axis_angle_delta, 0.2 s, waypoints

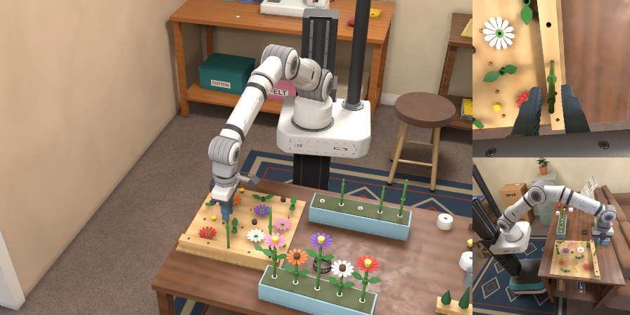R 714 -202 179, -1 0 -100, 99 -16 -1, 21. Base. Camera 1943 80 1279, -80 -16 -58, -18 98 -3

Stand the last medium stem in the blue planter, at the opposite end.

position: 0.0 0.0 -1.4; rotation: 0.76 -0.65 0.01 0.5
base: 0.0 0.0 0.0
